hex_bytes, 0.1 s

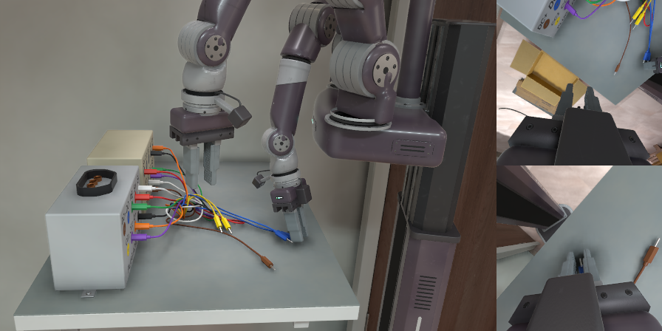R 137 505 926, 27 95 -16, -51 0 -86, 18. L -71 286 713, -3 100 5, 83 0 56, 25. Base. Camera 524, 1 34 94, 100 -4 0

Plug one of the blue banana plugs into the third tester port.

8038038087F88037FBD79800800800800800800BC4800800800
